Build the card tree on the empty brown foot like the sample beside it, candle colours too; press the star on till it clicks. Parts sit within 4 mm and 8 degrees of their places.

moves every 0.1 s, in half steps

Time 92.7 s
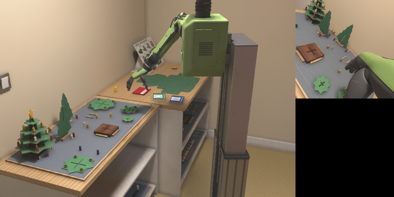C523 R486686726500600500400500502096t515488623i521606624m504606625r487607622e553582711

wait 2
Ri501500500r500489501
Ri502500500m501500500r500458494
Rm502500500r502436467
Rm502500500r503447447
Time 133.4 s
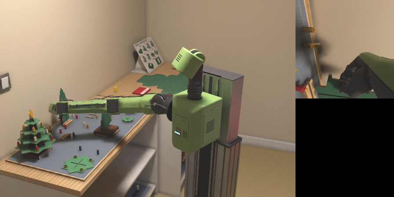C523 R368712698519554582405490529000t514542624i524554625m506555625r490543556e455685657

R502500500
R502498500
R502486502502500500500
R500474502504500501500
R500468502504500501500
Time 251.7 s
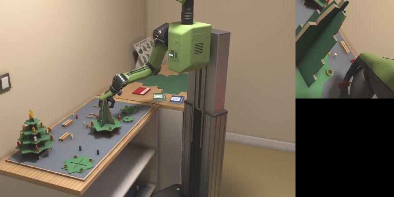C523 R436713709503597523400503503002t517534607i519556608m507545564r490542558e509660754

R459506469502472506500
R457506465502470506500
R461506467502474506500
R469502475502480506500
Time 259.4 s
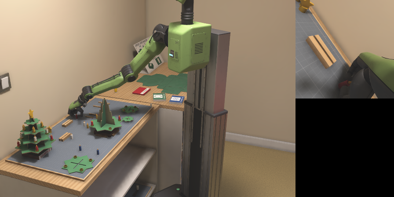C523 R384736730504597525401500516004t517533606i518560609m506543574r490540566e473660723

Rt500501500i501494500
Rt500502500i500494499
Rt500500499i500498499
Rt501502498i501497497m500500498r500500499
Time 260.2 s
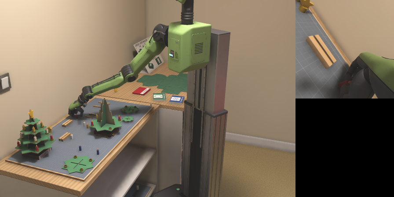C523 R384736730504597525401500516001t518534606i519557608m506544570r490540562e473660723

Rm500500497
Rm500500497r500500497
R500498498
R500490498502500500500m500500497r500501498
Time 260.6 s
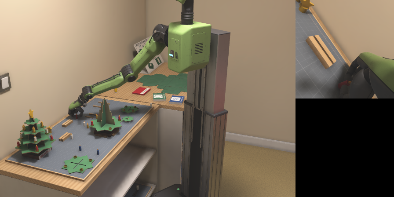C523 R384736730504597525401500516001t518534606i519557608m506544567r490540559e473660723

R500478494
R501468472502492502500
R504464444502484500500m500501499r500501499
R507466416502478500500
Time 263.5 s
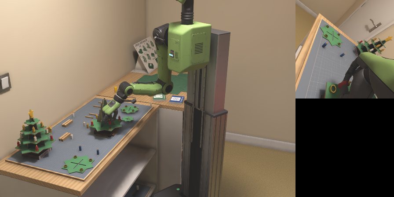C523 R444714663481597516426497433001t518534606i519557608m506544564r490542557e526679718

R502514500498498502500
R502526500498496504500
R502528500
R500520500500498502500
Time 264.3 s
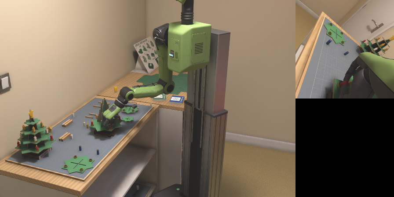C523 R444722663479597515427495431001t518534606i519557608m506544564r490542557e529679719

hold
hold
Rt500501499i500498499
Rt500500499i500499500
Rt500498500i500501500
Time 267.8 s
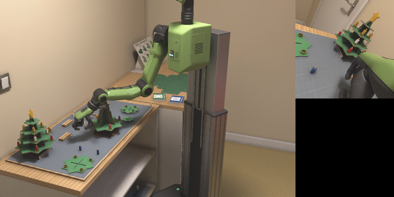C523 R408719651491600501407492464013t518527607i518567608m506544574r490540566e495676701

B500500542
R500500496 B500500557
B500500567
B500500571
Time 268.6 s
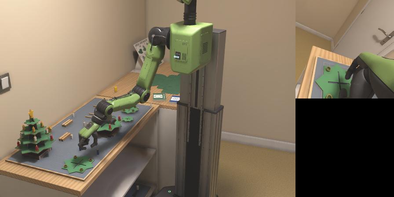C523 R426719599491600498425492434013t518527607i518567608m506544574r490540566e490676678

B500500525
R499500502
R498500504
hold
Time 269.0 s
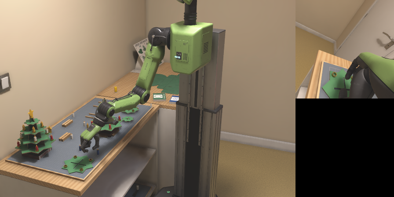C523 R427719595491600498427492432013t518527607i518567608m506544574r490540566e490676674

hold
hold
R492506503501504498500
R480512511501508498500
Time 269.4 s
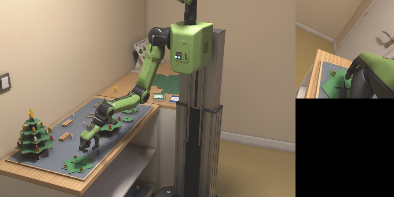C523 R426720596492600498426493434013t518527607i518567608m506544574r490540566e490676675

R461522520502514496500
R444532528501522494500
R430538539501528492500
R425538545501530494500
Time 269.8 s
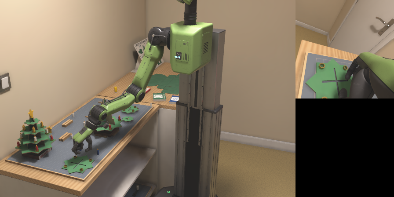C523 R415727602496600500416497446013t518527607i518567608m506544574r490540566e483673674

R434530545502526496500
R447522540502522496500
R465514530501516498500
R478508519500510500500
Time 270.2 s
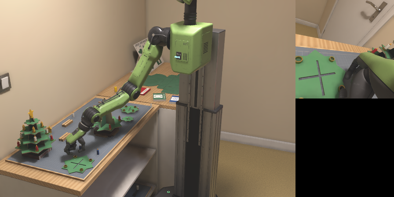C523 R405732609499600500409499459013t518527607i518567608m506544574r490540566e477670674

R490502509500504500500
hold
hold
hold
R499508502
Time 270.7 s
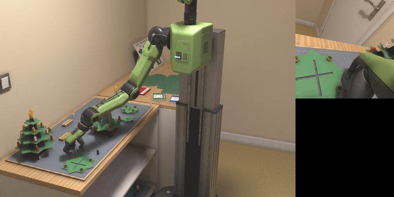C523 R404732610499600501409499460013t518527607i518567608m506544574r490540566e476670674

R499518502
R500526500
R501530498498498499500
R501528498
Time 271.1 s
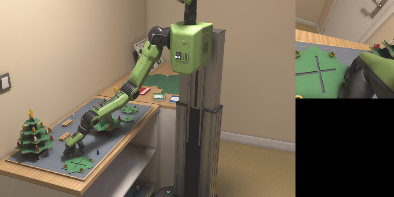C523 R404737610500600500409500459013t518527607i518567608m506544574r490540566e476669672

R500520500
hold
Ri499501500
Rt500505500i500496500
Ri500495500
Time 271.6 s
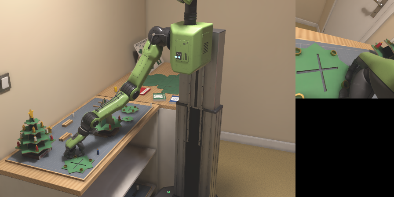C523 R404739610500600500409499459012t518527607i517566608m506544574r490540566e476669671

hold
Rt500503500i501495500
Rt500497499i501495500
R500502500
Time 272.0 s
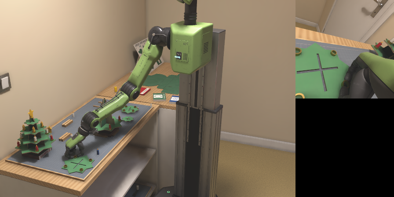C523 R404739610500600500409500459006t518531607i518561608m506543574r490540566e476669671

Rt500508496i501492496m500500499r500501499
Rt502520491i503485490m500500497r500500497
Rt503527486i505479484
Rt503525485m500500497r500500497
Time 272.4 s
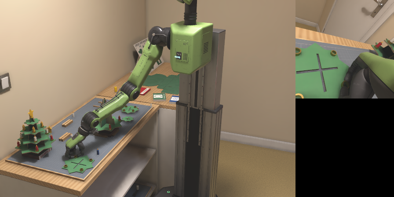C523 R404739610500600500409500459005t517531606i518559607m506544572r490540564e476669672

Rt504527484i506476482m500500497r500500497
Rt504526483m500500497
Ri506475481m500500497r500500497
hold
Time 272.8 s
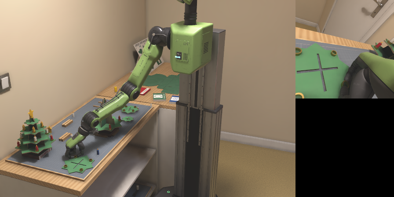C523 R405739610500600500409499459004t517532607i518559608m506544568r490540561e476669672

R500494500m500500497r500501497
R500484500501502498500
R498468499500504500500
R500458500t502525482i506475480m500501498r500501499
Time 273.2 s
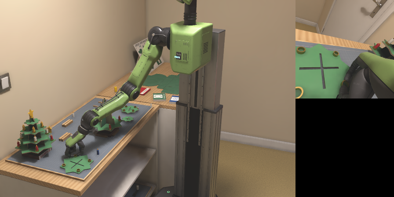C523 R404736610500600500408500460004t519533607i518559609m506544565r490541557e476669673

R502464501502502501500
R502476501
Rm500501499r500501499
R501496498
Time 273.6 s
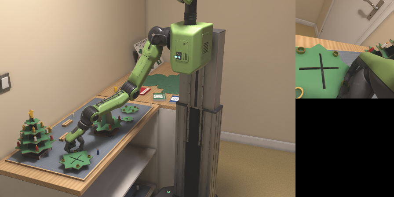C523 R405730611500600501408500461004t519533607i518560609m506545564r490542557e476670675

hold
hold
hold
hold
R506494492
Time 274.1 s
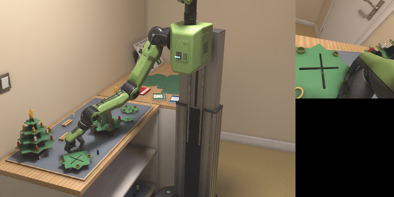C523 R405730610500600501408500461005t519533607i518560609m506545563r490543556e476670674

R514484482498496499500
R530466467498492499500
R542452455499490497500
R554436447499486497500
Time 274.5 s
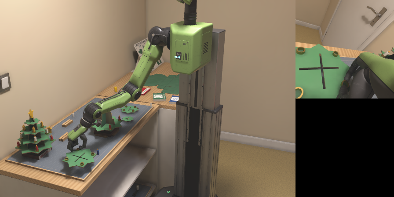C523 R411722603501600500410501456005t519533607i518560609m506545563r490543556e478671673

R562428444499484497500
R567422449499482497500
R570418452499482497500
R572416462497484497500
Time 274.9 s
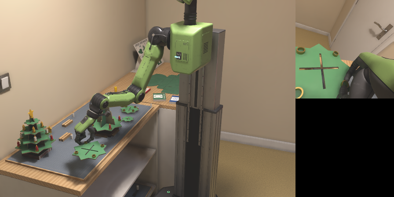C523 R425706594502600499417501445005t519533607i518560609m506545563r490543556e483672669

R574416467497484497500
R576416477499482497500
R577416484498482499500
R576418492496482498500
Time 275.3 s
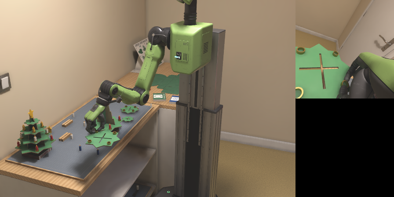C523 R440689590503600498424501435005t519533607i518560609m506545563r490543556e489673664

R572422499496484498500
R564434504498486499500
R551448508499488497500
R537466506499492497500
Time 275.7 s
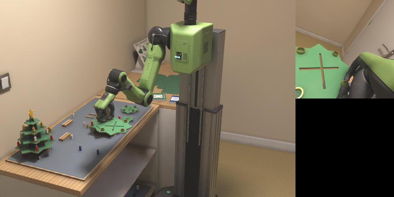C523 R452676591504600496430500428005t519533607i518560609m506545563r490543556e494674660

R523478503t501525482i506474479
R510490502500498500500
hold
hold
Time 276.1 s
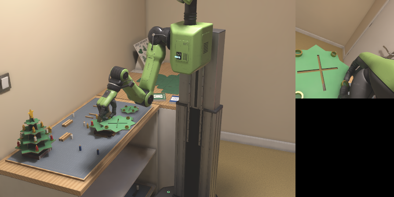C523 R454674591504600496432500427005t518533607i518560609m506545563r490543556e495674659

hold
R503500499 B500500505
B500500519
B500500538
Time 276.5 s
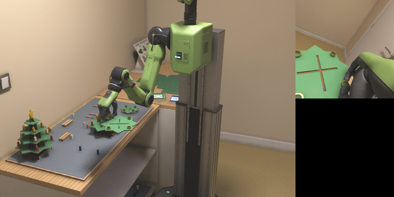C523 R455674590504600496433500426005t518533607i518560609m506545563r490543556e495674658

R502500496500500500500 B500500554
B500500559
R502500497 B500500555
B500500542
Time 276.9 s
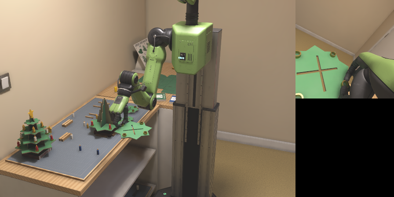C523 R472674572505600497447500415005t518533607i518560609m506545563r490543556e499674647

B500500522
B503500506
R498500503 B509500498
B518500498
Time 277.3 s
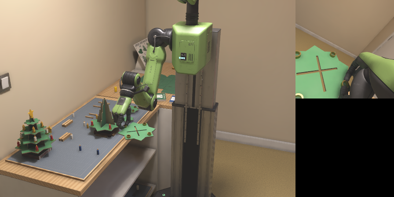C523 R473674569504600497449500414005t517533607i518560609m506545563r490543556e499674643

B528500499
R500502493 B537500499
B545500499
B551500499
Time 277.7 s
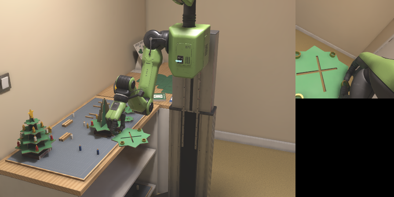C523 R467674554505600497448500414005t517533607i518560609m506545563r490543556e494674631

B557500500
B563500499
B568500499
B571500499
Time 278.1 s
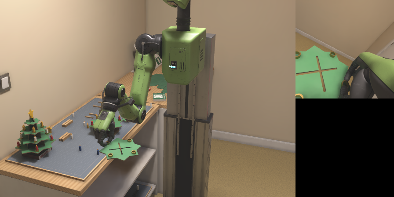C523 R457674530505600497448500414005t517533607i518560609m506545563r490543556e484674607

B573500499
B574500499
B574500499
B573500499
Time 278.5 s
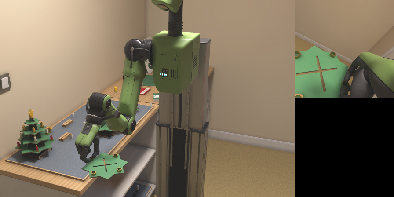C523 R445674501505600497448500415005t517533607i518560609m506545563r490543556e473674579

B570500499
B566500499
B562500499
B557500499
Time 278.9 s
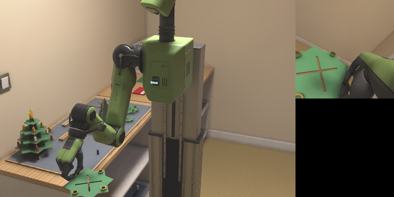C523 R434674476505600497448500415005t517533607i518560609m506545563r490543556e462674554

B550500500
B542500500
B535500500
B526500500
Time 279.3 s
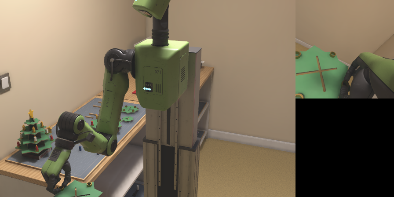C523 R427674461505600497448500415005t517533607i518560609m506545563r490543556e455674537

B517500500
B508500500
B502500498
B499500493
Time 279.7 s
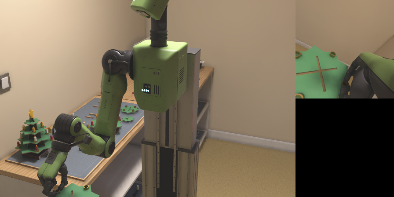C523 R426674458505600497447500415005t517533607i518560609m506545563r490543556e453674533

B499500486
B500500480
B501500474
R500500500 B501500468
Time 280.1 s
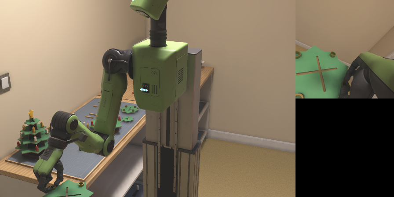C523 R420674464504600497442500418005t517533607i518560609m506545563r490543556e452674536

B500500462
B500500456
B500500451
R499500502 B500500446
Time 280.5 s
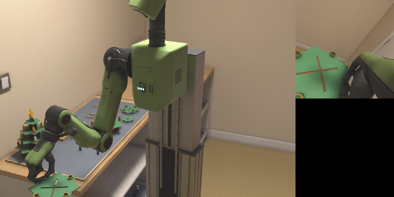C523 R410674476504600496434500425005t517533607i518560609m506545563r490543556e449674544

B500500441
B500500436
B500500432
B500500428
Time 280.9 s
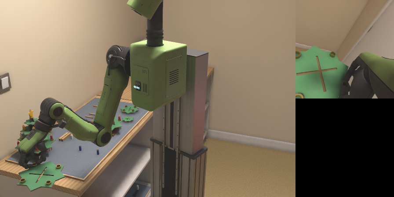C523 R394674499503600496420500440005t517533607i518560609m506545563r490543556e447674557

B500500424
B500500421
B500500418
B500500416
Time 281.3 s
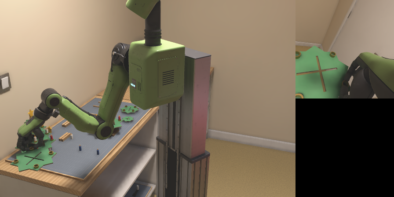C523 R383674529502600495408500460005t517533607i518560609m506545563r490543556e448674572

B500500413
B500500411
B500500410
B500500410
